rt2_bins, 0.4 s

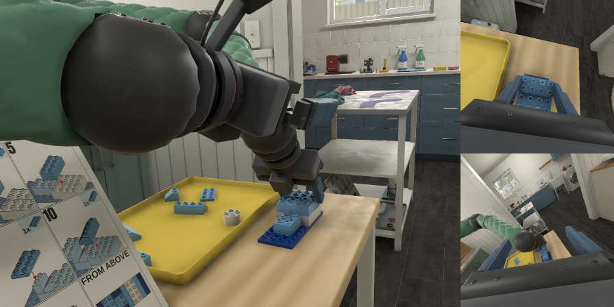R 826 -321 276, 40 91 -12, 85 -41 -33, 110. L 846 -35 50, 23 60 -76, 93 -36 0, 62. Base. Camera 851 -747 314, -18 95 -24, 98 17 -7

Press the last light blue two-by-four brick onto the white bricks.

0 127 128 129 128 127 128 0 127 128 114 123 129 128 132 128 128 128
